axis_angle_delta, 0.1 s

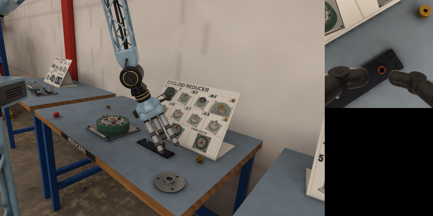R 188 -626 81, 6 -46 -89, -99 -14 0, 26, tips 0 -26 157, 30 123 159, 0 23 160, -30 124 157. Camera -582 -553 432, 95 -8 -29, -7 -100 5

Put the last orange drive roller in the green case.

position: -0.7 -0.9 -0.7; rotation: -0.39 -0.01 -0.92 3.3; thumb: 0.0 -0.1 0.0; index: 0.0 0.2 -0.2; middle: 0.0 -0.1 0.0; ring: 0.0 0.0 0.0
